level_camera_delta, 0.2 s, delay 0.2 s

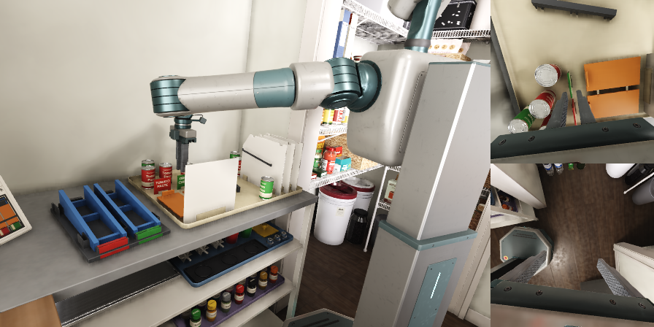R 835 325 1230, 0 100 0, 92 0 39, 128. L -225 369 1071, 0 100 -1, 68 -1 -74, 22. Base. Camera 467, 3 29 96, 100 -10 0

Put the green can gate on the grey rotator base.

R500500500500500500500 L510508518501501500500 B500500500
